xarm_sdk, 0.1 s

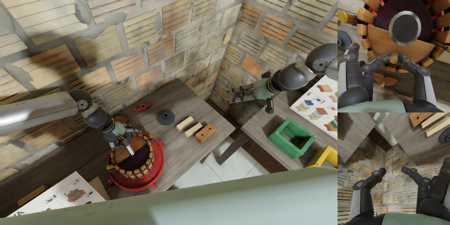R 503 -435 329, 42 -4 -91, 8 100 0, 34, tips 0 -27 145, 23 103 129, 0 25 146, -23 98 133. L 437 152 171, -5 -21 -98, -66 74 -13, 13, tips 0 17 144, 23 -81 144, 0 -14 146, -23 -78 145. Base. Camera 124 -12 870, 54 -8 -84, -15 -99 0
right.set_servo_cartesian([502.8, -435.3, 329.0, -179.9, 24.7, 175.4])
right.set_gripper_position(232)
right.move_thumb(0.0, -26.9, 144.9)
right.move_index(23.0, 102.7, 129.0)
right.move_middle(0.0, 25.2, 146.4)
right.move_ring(-23.0, 97.9, 133.3)
left.set_servo_cartesian([436.9, 152.3, 171.2, -172.6, -10.2, -139.4])
left.set_gripper_position(87)
left.move_thumb(0.0, 17.0, 144.3)
left.move_index(23.0, -81.1, 144.1)
left.move_middle(0.0, -13.6, 145.7)
left.move_ring(-23.0, -77.7, 145.0)
base.move(0.0, 0.0, 0.0)

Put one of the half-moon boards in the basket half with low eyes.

right.set_servo_cartesian([502.8, -435.3, 329.1, -179.9, 24.7, 175.4])
right.set_gripper_position(235)
right.move_thumb(0.0, -26.8, 145.0)
right.move_index(23.0, 102.6, 129.1)
right.move_middle(0.0, 25.3, 146.3)
right.move_ring(-23.0, 102.5, 128.6)
left.set_servo_cartesian([437.0, 152.2, 168.1, -172.6, -10.2, -139.4])
left.set_gripper_position(0)
left.move_thumb(0.0, -6.6, 132.3)
left.move_index(23.0, -80.8, 144.2)
left.move_middle(0.0, 22.3, 124.8)
left.move_ring(-23.0, -78.6, 145.0)
base.move(0.1, -0.2, 0.0)
